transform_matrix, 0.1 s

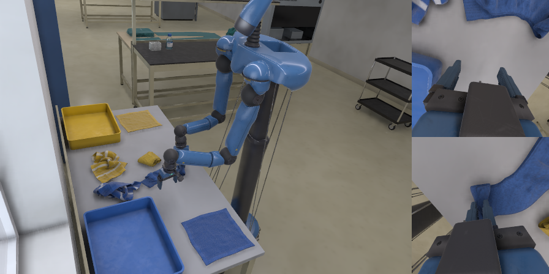R 341 -14 871, -7 26 -96, 97 -22 -13, 15. L 468 200 927, 0 -21 -98, -93 -35 7, 86. Base. Camera 703 1432 2045, -27 -80 -54, -96 26 11
right matrix: 0.240 0.968 -0.067 0.341 0.940 -0.215 0.263 -0.014 0.241 -0.126 -0.962 0.871; gripper: 0.015
left matrix: 0.358 -0.934 0.005 0.468 -0.912 -0.351 -0.210 0.200 0.198 0.071 -0.978 0.927; gripper: 0.086
base: 0.000 0.000 0.000

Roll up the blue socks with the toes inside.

right matrix: 0.271 0.944 -0.189 0.342 0.934 -0.210 0.290 -0.014 0.234 -0.255 -0.938 0.872; gripper: 0.016
